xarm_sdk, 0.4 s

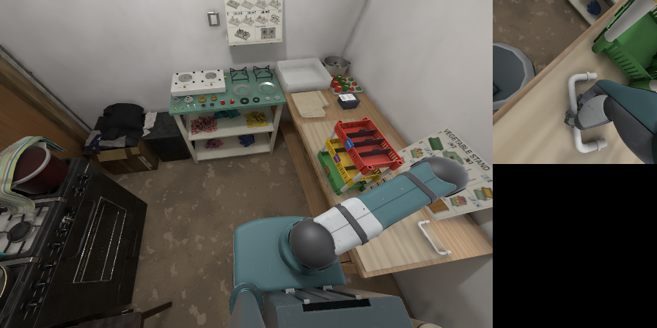R 202 -455 20, -60 -5 -80, 80 7 -60, 0, tips 22 47 118, 20 41 64, 5 40 108. Base. Head -4 58. Camera 9 169 935, 53 -3 -84, -6 -100 0
arm.set_servo_cartesian([201.5, -454.9, 20.0, -143.0, 0.0, 95.1])
arm.set_gripper_position(0)
arm.move_thumb(22.3, 46.7, 118.5)
arm.move_index(19.7, 41.1, 64.1)
arm.move_middle(5.2, 40.0, 108.3)
base.move(0.0, 0.0, 0.0)
head.move(-3.6, 57.6)

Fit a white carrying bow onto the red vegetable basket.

arm.set_servo_cartesian([192.6, -459.0, 18.2, -143.0, 0.1, 77.7])
arm.move_thumb(23.1, 53.6, 114.5)
arm.move_index(20.7, 42.1, 64.1)
arm.move_middle(5.2, 41.3, 112.5)
base.move(-0.2, 0.0, 0.0)
